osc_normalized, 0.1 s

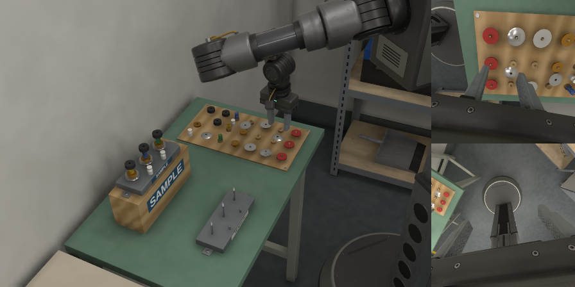R 305 -81 478, 0 0 -100, 0 -100 0, 110. L 272 374 102, 1 -3 -100, 86 51 -1, 46. Base. Camera -889 999 1125, 72 -26 -64, -37 -93 -5

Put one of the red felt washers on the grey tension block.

[0.000, 0.000, 0.000, 0.000, 0.000, 0.000, -1.00, -0.016, -0.052, -0.074, 0.007, 0.003, 0.004, 0.22, 0.000, 0.000, 0.000]
